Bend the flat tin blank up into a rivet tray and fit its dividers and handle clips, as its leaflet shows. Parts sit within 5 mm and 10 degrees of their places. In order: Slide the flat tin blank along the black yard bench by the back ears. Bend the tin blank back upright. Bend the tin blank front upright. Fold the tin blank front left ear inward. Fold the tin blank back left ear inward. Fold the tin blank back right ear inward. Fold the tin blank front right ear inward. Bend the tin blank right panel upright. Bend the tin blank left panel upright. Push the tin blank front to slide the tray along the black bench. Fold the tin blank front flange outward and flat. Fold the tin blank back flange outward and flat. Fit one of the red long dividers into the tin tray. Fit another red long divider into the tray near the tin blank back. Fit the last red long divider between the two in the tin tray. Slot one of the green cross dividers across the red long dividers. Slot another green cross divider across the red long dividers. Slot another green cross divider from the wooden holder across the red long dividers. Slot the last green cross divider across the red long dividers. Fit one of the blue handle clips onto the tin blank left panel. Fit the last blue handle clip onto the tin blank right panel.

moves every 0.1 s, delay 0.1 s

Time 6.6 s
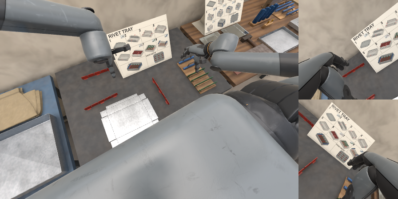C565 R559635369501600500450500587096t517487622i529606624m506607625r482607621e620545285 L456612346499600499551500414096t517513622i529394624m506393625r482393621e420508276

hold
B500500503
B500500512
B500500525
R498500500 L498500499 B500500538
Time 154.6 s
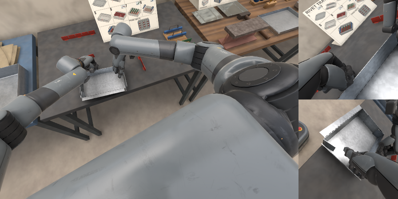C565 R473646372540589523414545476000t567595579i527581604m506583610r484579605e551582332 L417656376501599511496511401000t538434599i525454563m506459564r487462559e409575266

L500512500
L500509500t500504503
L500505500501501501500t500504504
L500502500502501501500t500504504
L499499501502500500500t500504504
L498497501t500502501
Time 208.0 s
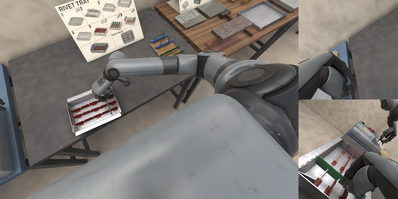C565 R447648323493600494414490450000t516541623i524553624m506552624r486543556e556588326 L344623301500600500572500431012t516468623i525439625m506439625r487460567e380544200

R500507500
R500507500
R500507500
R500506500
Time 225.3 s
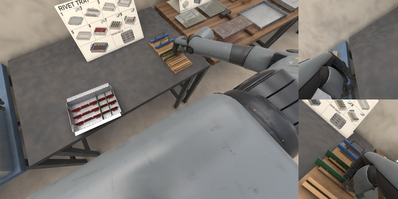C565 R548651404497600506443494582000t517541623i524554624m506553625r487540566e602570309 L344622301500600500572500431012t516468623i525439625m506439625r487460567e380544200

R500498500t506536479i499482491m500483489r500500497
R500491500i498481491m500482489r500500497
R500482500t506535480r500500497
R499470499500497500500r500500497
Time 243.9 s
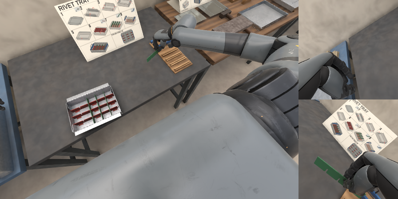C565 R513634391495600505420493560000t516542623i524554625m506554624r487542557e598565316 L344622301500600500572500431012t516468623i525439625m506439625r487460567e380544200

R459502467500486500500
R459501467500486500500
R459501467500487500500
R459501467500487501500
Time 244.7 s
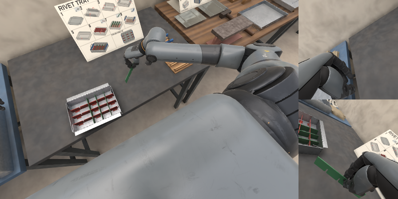C565 R477636362493600503403493523000t516542623i524554625m506554624r487542557e585576322 L344622301500600500572500431012t516468623i525439625m506439625r487460567e380544200

R460502466500487500500
R460502466500487500500
R460501466500487501500
R460501466500486501500
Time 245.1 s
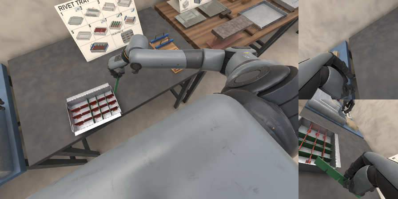C565 R459637347493600502400493503000t516542623i524554625m506554624r487542557e572582325 L344622301500600500572500431012t516468623i525439625m506439625r487460567e380544200

R461501465500486500500
R461502465500487500500
R461502465500488500500t507534481i498478489r500501499
R461501465500487500500
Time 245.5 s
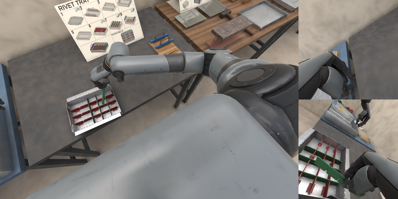C565 R442638332493600500402493483000t516542623i524554625m506554624r486542557e557586327 L344622301500600500572500431012t516468623i525439625m506439625r487460567e380544200

R460501465500487501500
R461501465500487501500
R462501466500487500500
R464501467500487500500
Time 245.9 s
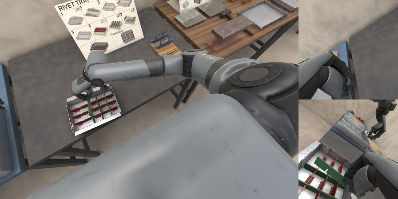C565 R424639317493600499407493464000t516542623i524554625m506553624r486543556e538587327 L344622301500600500572500431012t516468623i525439625m506439625r487460567e380544200

R471501474500490501500
R481501483500494501500
R492500491
R498499497
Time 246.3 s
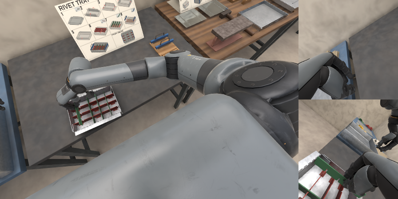C565 R415639308493600498411493454000t516542623i524554625m506553624r486543556e528586325 L344622301500600500572500431012t516468623i525439625m506439625r487460567e380544200

hold
hold
R501507501499500502500
R501513502498500503500
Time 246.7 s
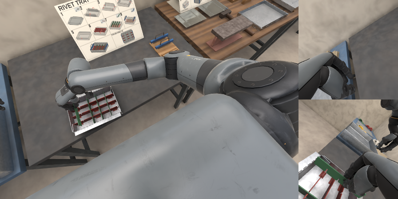C565 R415640308492600498411492455000t516542623i524554625m506553624r486543556e528587324 L344622301500600500572500431012t516468623i525439625m506439625r487460567e380544200

R501517502
R500516501
R500514500
R500512499
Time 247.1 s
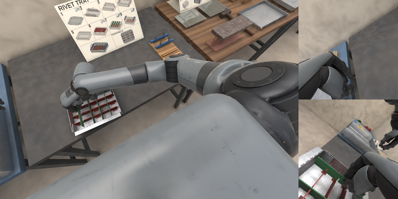C565 R415647309490599496411490455000t516542623i524554625m506553624r486543556e528589322 L344622301500600500572500431012t516468623i525439625m506439625r487460567e380544200

R500513499m500485492
R500514500
R500514500
R501512501
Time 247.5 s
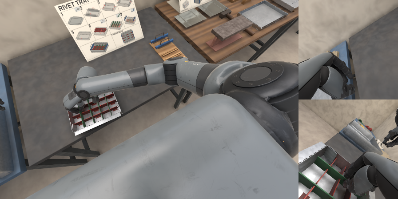C565 R415653309490599496411490455000t516542623i524554625m506554624r486543556e527590321 L344622301500600500572500431012t516468623i525439625m506439625r487460567e380544200

R500507500
hold
hold
R501504501500500500500
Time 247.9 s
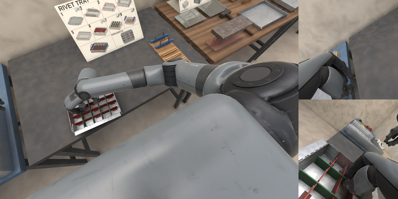C565 R415654309490599496412489455000t516542623i524554625m506554624r486543556e526591320 L344622301499600500572500431012t516468623i525439625m506439625r487460567e379544200

hold
Rt505527487i499483492m500488494
R500503500t502509497i500494498m500496498
R500502500t500499500i500501500m500501500
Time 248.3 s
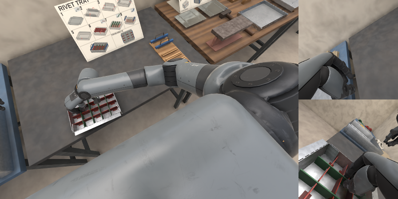C565 R415654309489599497412489454000t516541623i524554625m506554624r486543556e527591320 L344622301500600500572500431012t516468623i525439625m506439625r487460567e379544200

Rt500499500
R501502501t500499500i500502500m500502500
Rt500499500i500502500m500502500
Rt500495500i501506500m500506500r500499502
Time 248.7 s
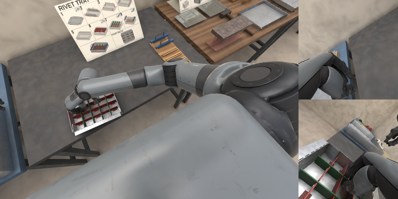C565 R415654309490599496412489454002t516539623i524557625m506556624r486543556e527591320 L344622301500600500572500431012t516468623i525439625m506439625r487460567e380544200

Rt500493500i501506500m500506500r500499505
R500498500m500504500r500499505
R500491500r500499505
R500481500t501499500i500500499r500499505
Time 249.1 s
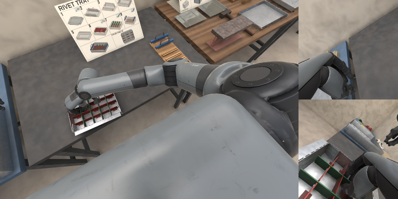C565 R415653309490599496411489455014t516532623i525562625m506562624r487541562e527590321 L344622301500600500572500431012t516468623i525439625m506439625r487460567e380544200

R502469502500503500500r500499504e507491511
R507463506500507499500t500497500i500502500m500503500r500499503
R518470518500510499500t500492500i501508500m500508500
R530482530499511499500
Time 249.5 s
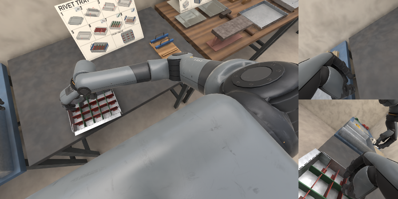C565 R419639313490599498408490463020t517529623i525565624m506565624r487540566e534587325 L344622301500600500572500431012t516468623i525439625m506439625r487460567e380544200

R537492538499511499500
R538497540499511499500
R537499539499512499500
R537499538500513499500
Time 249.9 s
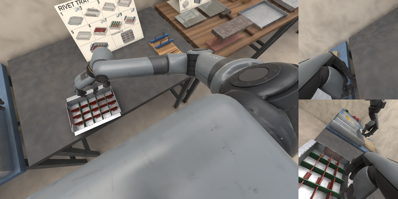C565 R435637329491600498403490480029t517524623i526570624m506570624r487540566e551586328 L344622301500600500572500431012t516468623i525439625m506439625r487460567e380544200

R537499539500513499500
R537498539500513499500
R537498540499514499500
R537499539499514499500
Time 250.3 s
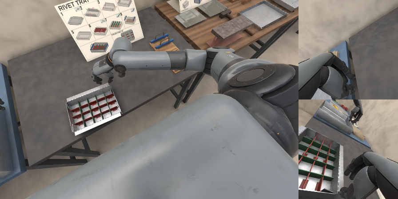C565 R451636346491600499400491500029t517524623i526570624m506570624r487540566e565583327 L344622301500600500572500431012t516468623i525439625m506439625r487460567e380544200

R538500539500515498500
R537499538500514498500
R536498538500514499500
R537498539500514499500
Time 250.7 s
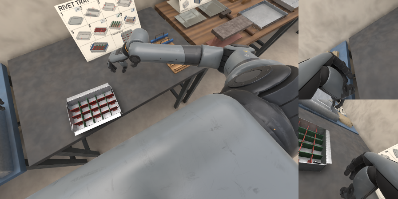C565 R468635363493600501403493521029t517524623i526570624m506570624r487540566e577579325 L344622301500600500572500431012t516468623i525439625m506439625r487460567e380544200

R538499540499515499500
R537499540499515499500
R536499538500514499500
R537499539500514499500
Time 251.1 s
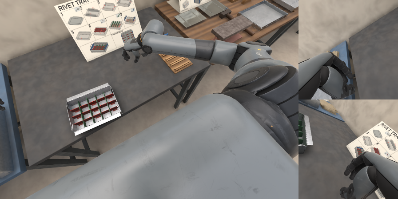C565 R484635380494600501410495542029t517524623i526570624m506570624r487540566e584575323 L344622301500600500572500431012t516468623i525439625m506439625r487460567e380544200

R537499539500514499500e509489500
R537498539500514499500
R537499539500514499500
R537499538499514499500
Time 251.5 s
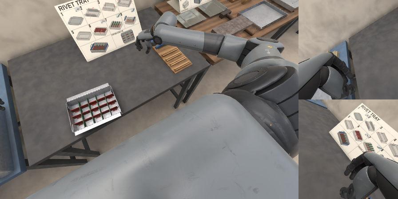C565 R500634397496600502420496560029t517524623i526570624m506570624r487540566e587571323 L344622301500600500572500431012t516468623i525439625m506439625r487460567e380544200

R537499539500514498500
R537500539500514498500
R537500539500515499500
R535500537500514499500
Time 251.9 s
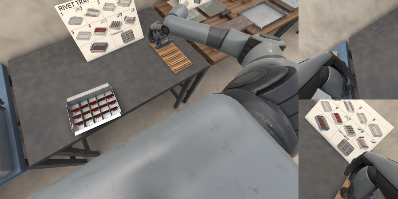C565 R517634414498600501435498576029t517524623i526570624m506570624r487540566e586570324 L344622301500600500572500431012t516468623i525439625m506439625r487460567e380544200

R527500529500510499500
R518500519500507499500
R509500509
hold
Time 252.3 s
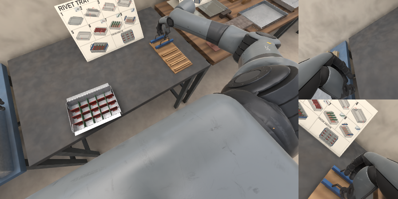C565 R526634423499600501444499583029t517524623i526570624m506570624r487540566e583570326 L344622301500600500572500431012t516468623i525439625m506439625r487460567e380544200

hold
hold
R505506502500501500500
R509513504
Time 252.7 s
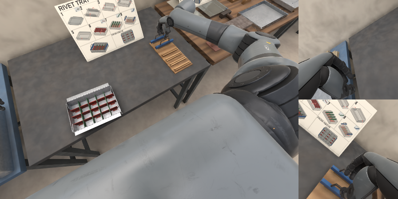C565 R527635424499600501445499583029t517524623i526570624m506570624r487540566e583570326 L344622301500600500572500431012t516468623i525439625m506439625r487460567e380544200

R509520504501501500500
R506524503501502500500
R503524501
R501521500t500502500i500499500m500498500
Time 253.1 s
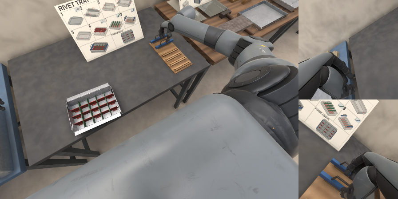C565 R529644425499600502447498585029t517524623i526570624m506570624r487540566e580574326 L344622301500600500572500431012t516468623i525439625m506439625r487460567e380544200

R500518500t500504500i500497500m500496500
R500515500t500504500
R500508500t500504500i500497500m500496500
Rt500503500i500497500m500496500
